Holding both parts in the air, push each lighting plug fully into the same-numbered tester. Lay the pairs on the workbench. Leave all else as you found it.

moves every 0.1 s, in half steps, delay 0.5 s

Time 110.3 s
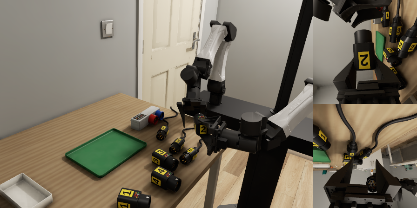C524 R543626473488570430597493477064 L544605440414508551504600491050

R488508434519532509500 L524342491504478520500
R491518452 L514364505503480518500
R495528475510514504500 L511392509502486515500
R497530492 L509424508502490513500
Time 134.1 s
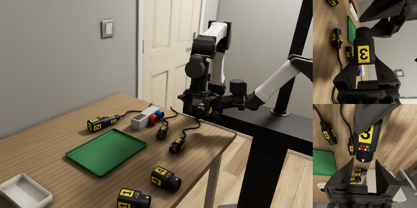C524 R544606462494597478590496457063 L550608484402510482486403520050

R465560528470496525500 L536490510584498491500
R474556520477496517500 L512490513566498494500
R485552511485496511500 L501488511547500498500
R492538501490496505500 L498488509530500499500
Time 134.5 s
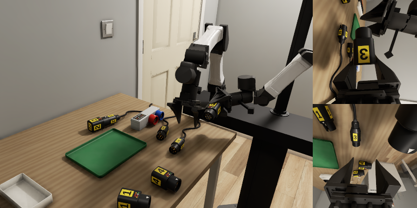C524 R534613455486593467590499457063 L559607482402515484485401499050

R495520493 L499490504
hold
hold
hold
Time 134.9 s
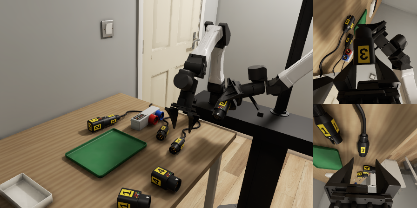C524 R531626465477588459590503457063 L568602481403523490484412454050

R489518482492498503500
R484536473489498506500
R482556469
R484562470492498503500
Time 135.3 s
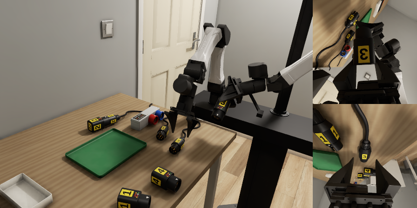C524 R530631467476587456590504457063 L568602482403525493484418444050

R487554475493498502500
R490544484497500500500
R495528490
hold
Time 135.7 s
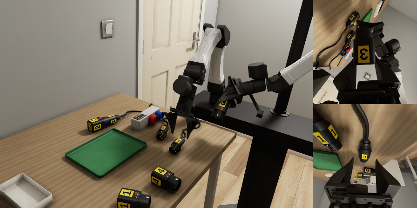C524 R530632466475586455590503457063 L568602482403525493483419444050

hold
R497502495497500500460
R498502496497500500460
R498502496497500500460
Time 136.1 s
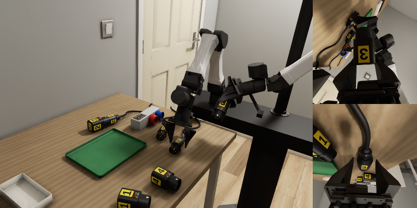C524 R528642464475585454590503457063 L568602482403525493483419444050

R500502497497500500490
R500502497497500500490
R500502497497500500490
hold
